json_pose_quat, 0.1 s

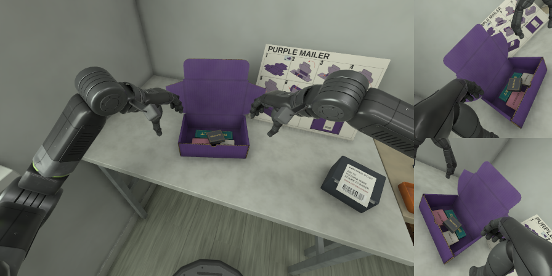R 506 -139 177, 15 8 -98, 85 50 18, 64, tips 15 7 124, 21 86 125, 4 86 126, -12 87 121, -28 89 109. L 505 141 176, 16 -8 -98, -86 48 -18, 84, tips 15 3 125, 21 -96 125, 4 -96 125, -13 -96 122, -27 -95 107. Base. Head 3 44. Camera 110 4 544, 67 4 -75, 5 -100 0
{"right": {"position": [0.506, -0.139, 0.177], "rotation": [0.046, 0.496, 0.864, 0.076], "gripper": 0.064, "thumb": [0.015, 0.007, 0.124], "index": [0.021, 0.086, 0.125], "middle": [0.004, 0.086, 0.126], "ring": [-0.012, 0.087, 0.121], "little": [-0.028, 0.089, 0.109]}, "left": {"position": [0.505, 0.141, 0.176], "rotation": [0.048, -0.502, 0.860, -0.076], "gripper": 0.084, "thumb": [0.015, 0.003, 0.125], "index": [0.021, -0.096, 0.125], "middle": [0.004, -0.096, 0.125], "ring": [-0.013, -0.096, 0.122], "little": [-0.027, -0.095, 0.107]}, "base": [0.000, 0.000, 0.000], "head": [0.052, 0.768]}

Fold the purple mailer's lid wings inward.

{"right": {"position": [0.507, -0.139, 0.181], "rotation": [0.047, 0.501, 0.860, 0.078], "gripper": 0.061, "thumb": [0.015, 0.010, 0.124], "index": [0.021, 0.083, 0.125], "middle": [0.004, 0.083, 0.125], "ring": [-0.012, 0.084, 0.121], "little": [-0.028, 0.086, 0.109]}, "left": {"position": [0.505, 0.140, 0.176], "rotation": [0.048, -0.494, 0.865, -0.076], "gripper": 0.082, "thumb": [0.015, 0.001, 0.125], "index": [0.021, -0.094, 0.125], "middle": [0.004, -0.094, 0.125], "ring": [-0.013, -0.093, 0.122], "little": [-0.027, -0.094, 0.108]}}
